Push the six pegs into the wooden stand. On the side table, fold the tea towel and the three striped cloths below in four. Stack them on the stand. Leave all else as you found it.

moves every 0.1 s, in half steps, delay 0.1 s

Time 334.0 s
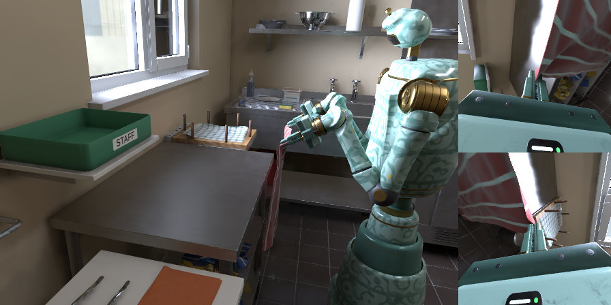C520 R569596613418553521449415513002e663621607 L552597545418553521551585487002e631621497

hold
hold
hold
hold
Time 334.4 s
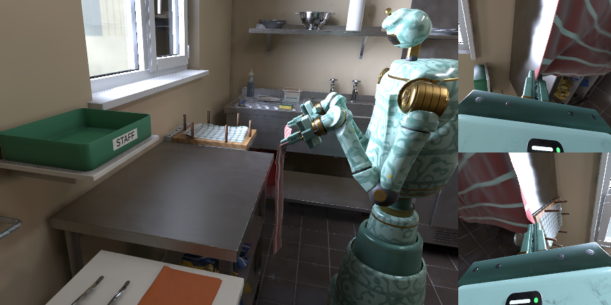C520 R569596613418553521449415513002e663621607 L552597545418553521551585487002e631621497

hold
hold
hold
hold
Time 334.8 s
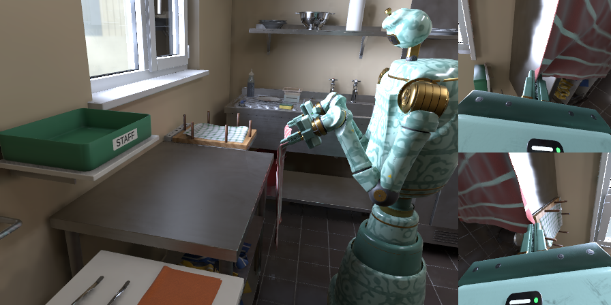C520 R569596613418553521449415513002e663621607 L552597545418553521551585487002e631621497

hold
hold
hold
hold
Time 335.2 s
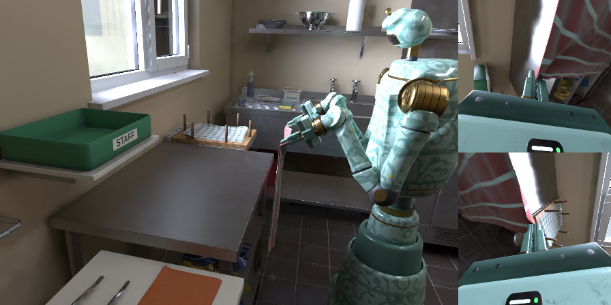C520 R569596613418553521449415513002e663621607 L552597545418553521551585487002e631621497

hold
hold
hold
hold
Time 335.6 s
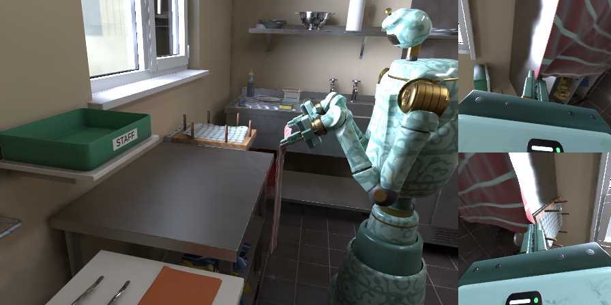C520 R569596613418553521449415513002e663621607 L552597545418553521551585487002e631621497

hold
hold
hold
hold
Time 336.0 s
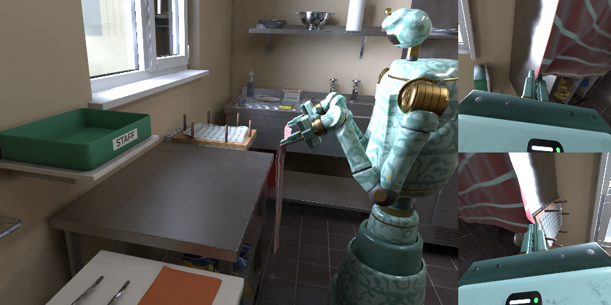C520 R569596613418553521449415513002e663621607 L552597545418553521551585487002e631621497

hold
hold
hold
hold
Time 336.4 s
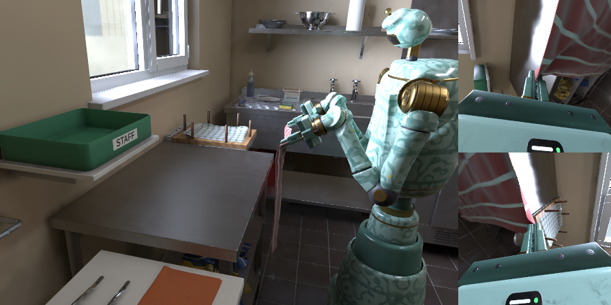C520 R569596613418553521449415513002e663621607 L552597545418553521551585487002e631621497

hold
hold
hold
hold
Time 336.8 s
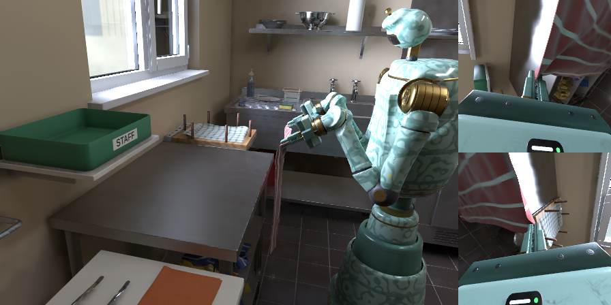C520 R569596613418553521449415513002e663621607 L552597545418553521551585487002e631621497

hold
hold
hold
hold
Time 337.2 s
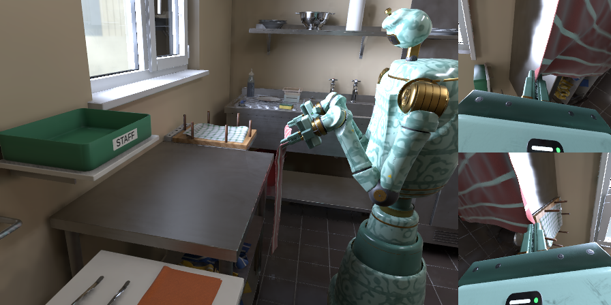C520 R569596613418553521449415513002e663621607 L552597545418553521551585487002e631621497

hold
hold
R490498493e490498504 L491500489
R478498485e478496509 L478500479
R467500480e468492513 L464498471
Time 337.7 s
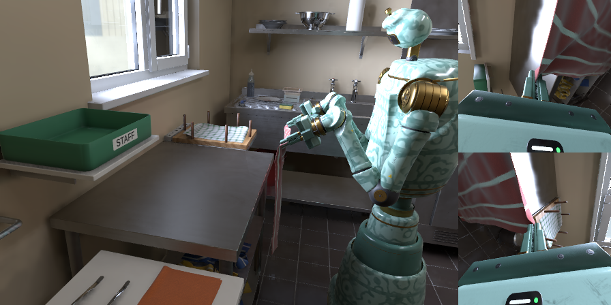C520 R568596612418553521449415513002e662621607 L551597543418553521551585487002e630621496

R457500478e461490509 L456498471
R449500487 L449500481
R443500498500500500500 L443500496
R442500506 L439500503
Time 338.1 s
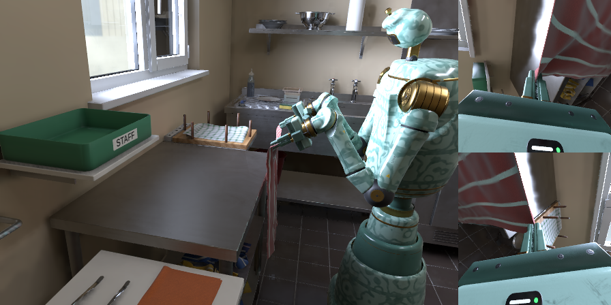C520 R558596608418553521448415513002e654619609 L540597539418553521551585487002e624619492

R442502508 L441500507
R441504510 L444500507
R442504511 L442502508
R442504511 L441504510
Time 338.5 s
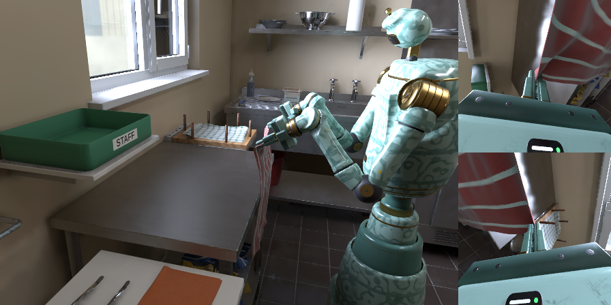C520 R545597610418553521448415514002e645615612 L527598540418553521551585487002e615616493

R444504513 L444504510
R449504512 L451502511
R458502512 L456502511
R466502512 L466502509500498500500
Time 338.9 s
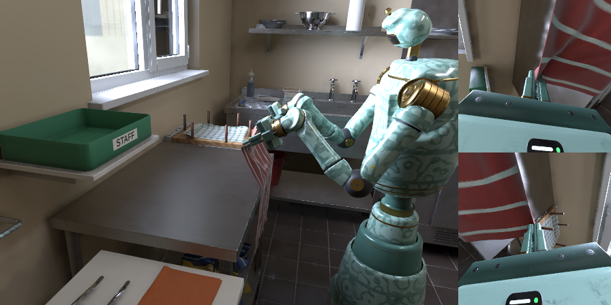C520 R533598612418553521448415514002e637611615 L515599543418553521551585487002e607611494

R476502508 L476502505
R487500505 L489500503
hold
hold
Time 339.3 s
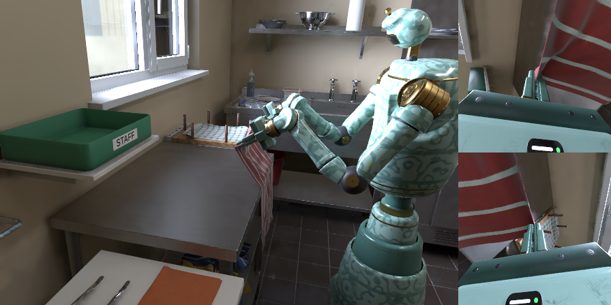C520 R528599614418553521448415514002e633608617 L511600544418553521551585487002e604609495

hold
hold
hold
B502500500
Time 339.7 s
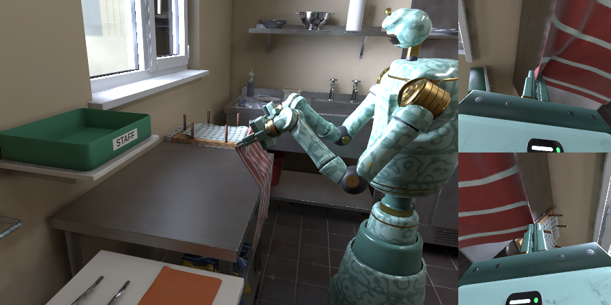C520 R528599614418553521449415514002e633608617 L511600544418553521551585487002e604609495

B506500500
B510501500
B512501501
B515501501
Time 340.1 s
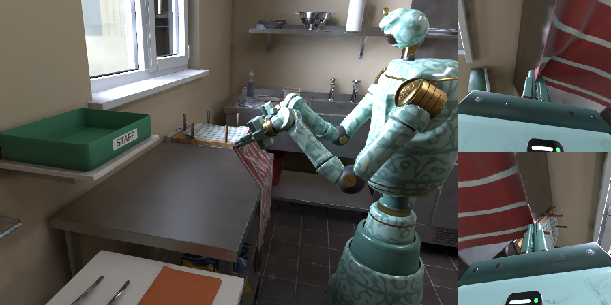C520 R525599615418553521449415514002e631608617 L508600545418553521551585487002e601609495

B518501501
B520501500
B523501500
B525502501
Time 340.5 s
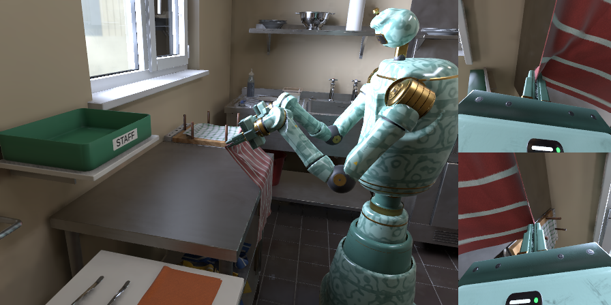C520 R517599616418553521449415513002e623608619 L500600546418553520551585488002e594609497

B526502501
B527502501
B527502501
B527501501
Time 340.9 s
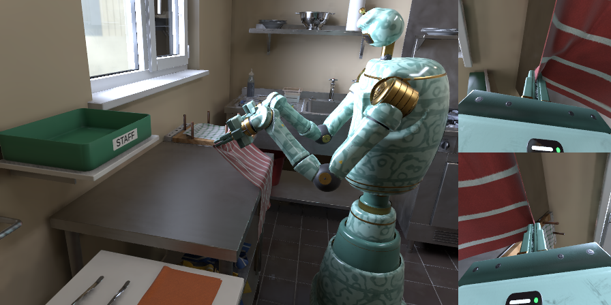C520 R507599617418553520448415513002e612608620 L490600547417553520551585488002e583609499

B527501501
B526502501
B525502501
B523502501
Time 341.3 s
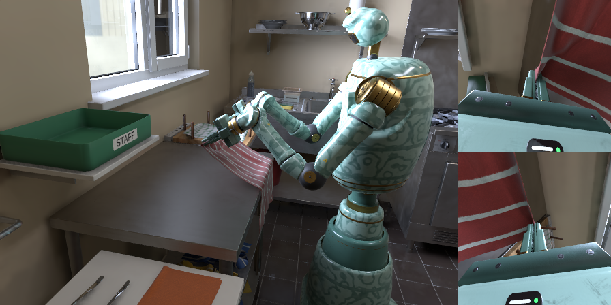C520 R494599619418553520448415513002e600608623 L477600549417553520551585488002e572609501

B521501501
B518501501
B516501501
B513501500
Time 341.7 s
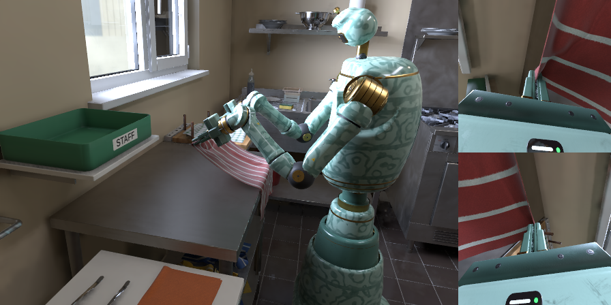C520 R485599620418553520448415513002e591608624 L469600550417553520551585488002e563609502

B510501500
B507500500
hold
hold
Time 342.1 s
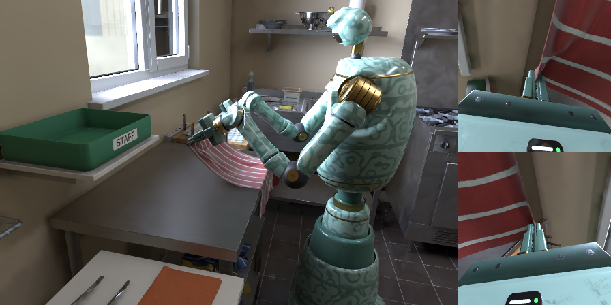C520 R481599621418553520448415513002e586608625 L465600551417553520551585488002e558609503

hold
hold
hold
hold
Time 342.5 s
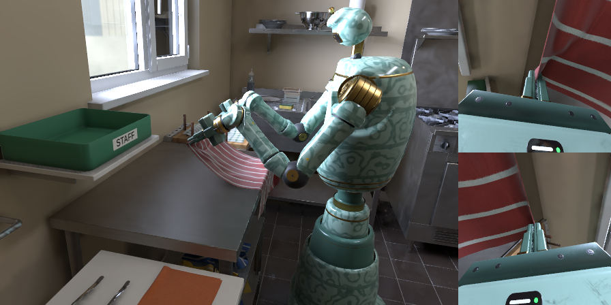C520 R482599621418553520448415513002e586608625 L465600551417553520551585488002e558609503

hold
hold
hold
hold
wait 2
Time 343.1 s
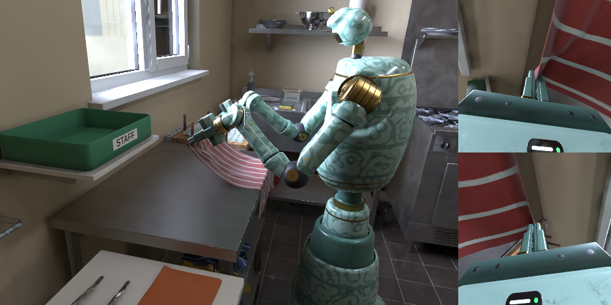C520 R482599621418553520448415513002e586608625 L465600551417553520551585488002e558609503

hold
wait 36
R490494502 L489494503
R476488505 L476488505
R462482508 L462482508
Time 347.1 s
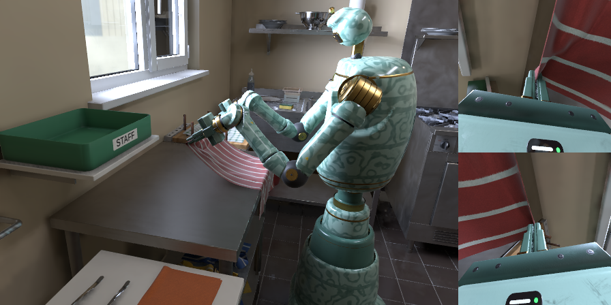C520 R480598621418553520448415513002e585608625 L463599551417553520551585488002e557609503

R455480509 L452478510
R452478510 L449476510
R451476511 L451476508500502500500
R451474511 L451474508
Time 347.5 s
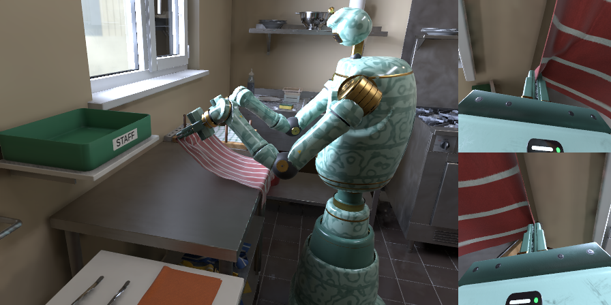C520 R470594623418553520448415513002e578601626 L453595554418553520552585488002e550603506

R451474511 L449474510
R451476511 L449476510
R451476511 L449476510
R452476510 L449474510
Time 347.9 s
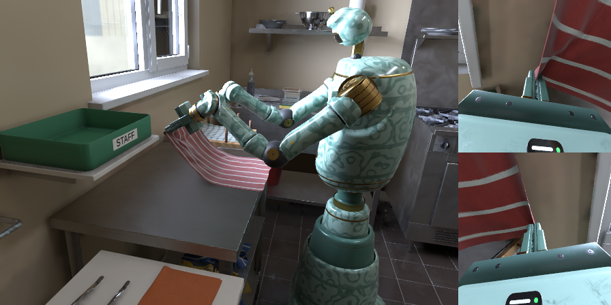C520 R459589626418553520448416513002e569592627 L441590556418553520552585487002e542594510

R452476510 L451474508
R456478508501502501500 L455478507
R462480508 L462480505
R472484506 L470484505
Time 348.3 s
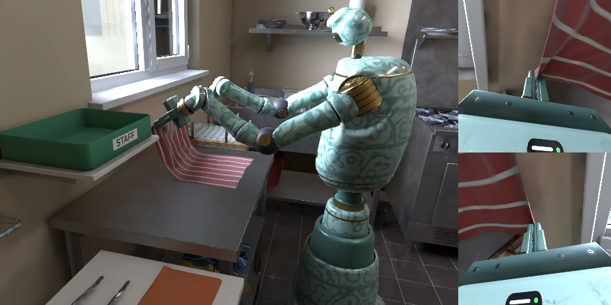C520 R448584628418553521449415513002e562581627 L431585558418553520552585487002e535584513

R479488505 L480488503
L490492502
R499498501 L497496500500502500500
hold
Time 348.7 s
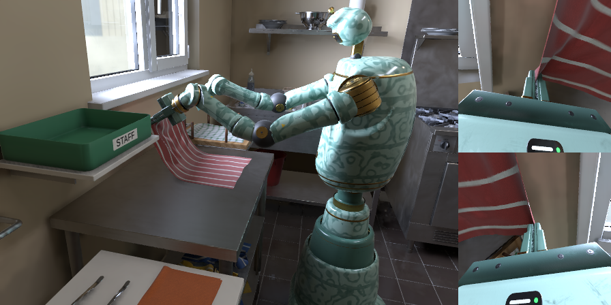C520 R445583629418553521449415513002e559574627 L427583559418553521551585487002e532578515

hold
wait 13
R510490496 L510494496
R520480491500500497500 L521488490499500499500
R532476487498500496500 L534484485500500497500
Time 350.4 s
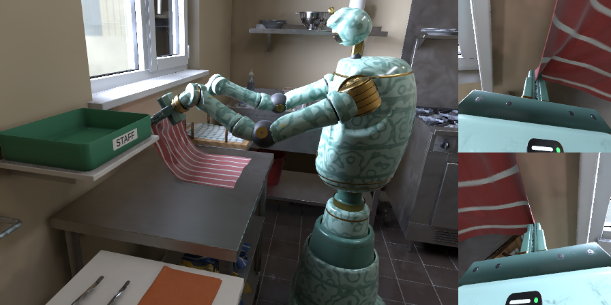C520 R445582628418553521449415513002e559575627 L427583559418553521551585487002e532579515

R541476484498500496500 L541486484500500494500
R546482481498500496500 L546492481
R549490481 L549498481498500496500
R551498482500500497500 L552504480
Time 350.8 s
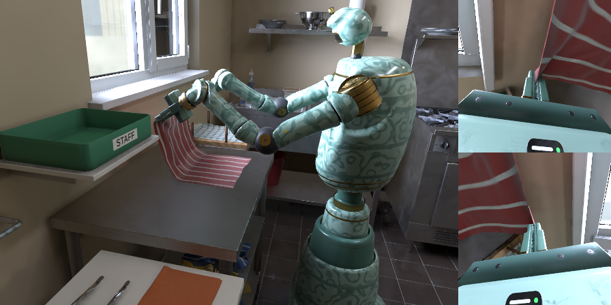C520 R453577625419555520447417514002e561580625 L435580555419555521553584486002e535584512

R551502485501502496500 L551508482
R551502485 L549510483498500496500
R551504485500500497500 L551514485
R552510486 L551518485
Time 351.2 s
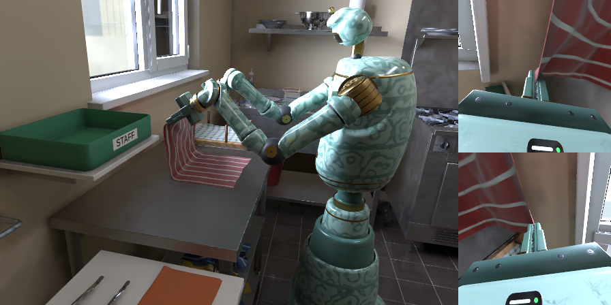C520 R464577621420557520445418514002e566588622 L446582551420557520555582486002e540592508

R552518486498502496500 L548524488500500497500e532536495
R546524486 L542528488498500496500
R542530488500500497500 L541532489
R539536491500500497500 L537534491500500497500
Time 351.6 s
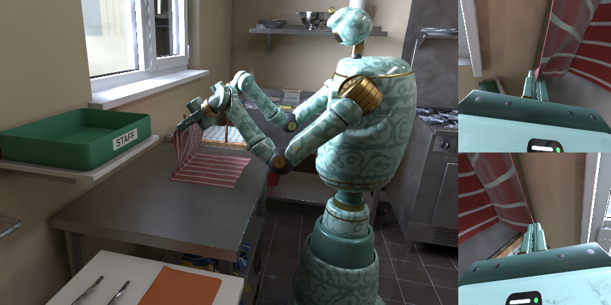C520 R475581618421558520444419515002e572596618 L456587548421558520556581486002e547600506

R538538492500500497500 L534534491500500497500
R537540491500500497500 L532534492500500497500
R537542491500500497500 L532536492500500497500
R534540491 L532536492
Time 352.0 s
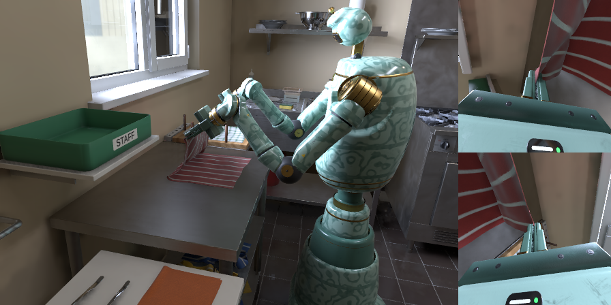C520 R483589616422559520442420515002e580603616 L464594546422559520557581486002e554606503

R534540491500500497500 L531536491499500499500
R535540492 L531534491498500496500
R537540491500500497500 L532534492
R537538491 L532534492
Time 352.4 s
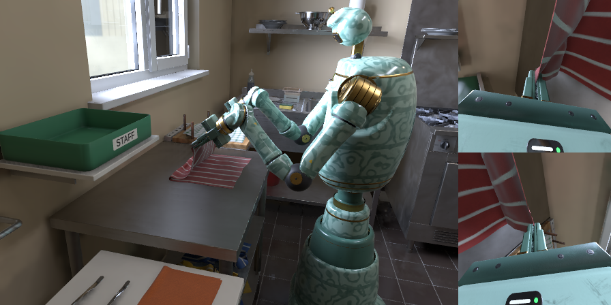C520 R490598613423561519441420515002e588610616 L471602544423561520559580485002e561611499

R539538491500500497500 L534534491500500497500
R539536491 L534532491
R539536491499500499500 L535534492499500499500
R538538489497500497500 L535534492499500499500
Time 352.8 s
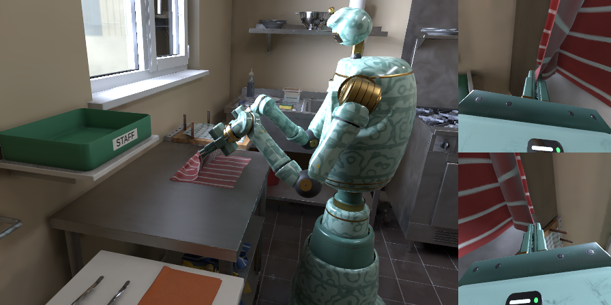C520 R499606611424562519440421515002e597615617 L478609542424562520560579485002e568614495

R537538491 L534532491500500497500
R538536492500502497500 L532534492
R539536491 L532534492500500497500
R539536491500500497500 L534534491
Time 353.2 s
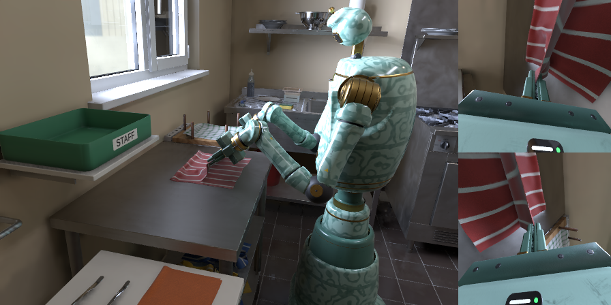C520 R507615609425563519439422516002e607618617 L485617540425563519561578485002e577617491

R539538491 L535532492499500499500
R538536489 L535532492499500499500
R538536489 L534532491
R534532491 L531530494
